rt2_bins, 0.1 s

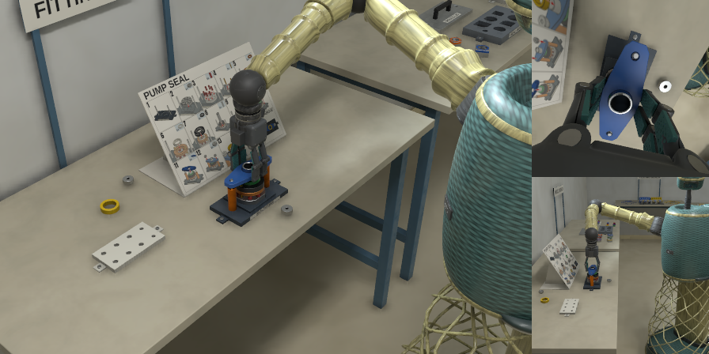R 639 -280 111, 0 -1 -100, -77 64 -1, 59. Base. Camera 582 1157 1112, 1 -81 -58, -100 -1 0

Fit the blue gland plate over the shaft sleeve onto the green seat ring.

0 128 128 126 128 128 128 144 128 128 128
